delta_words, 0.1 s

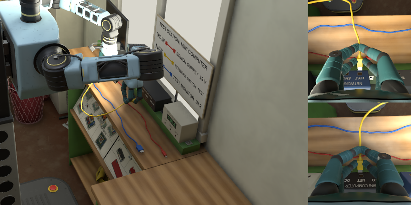R 14 1102 1502, -3 100 -2, -45 0 89, 0, tips 19 -2 130, 19 6 131, -19 13 131, -19 -11 130. L -100 1100 1719, -5 100 -3, -44 0 90, 0, tips 19 3 129, 19 -5 131, -19 -11 131, -19 13 130. Base. Camera 1168, 6 59 80, 100 -10 0

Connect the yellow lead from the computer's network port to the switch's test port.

R down 2 away 1 ccw 1t500535470i500452447m500451452r500548451 L right 2 down 3 tipright 1t500466472i500548446m500549451r500452452 B500500500
